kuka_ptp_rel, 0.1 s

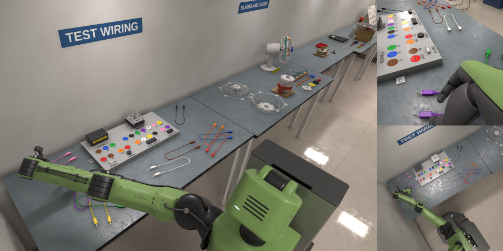R joints 49 66 25 -111 166, 208 -774 60, -20 -52 -83, -78 59 -18, 14, tips 15 26 124, 15 67 125, 6 43 74, -10 40 67. Torso joints 499. Base. Camera 437 80 957, -61 -51 -61, -69 72 9

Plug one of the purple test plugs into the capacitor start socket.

PTP_REL {A1 -4.81, A2 -0.34, A3 3.00, A4 0.31, A5 -1.09}
GRIP(13.7)
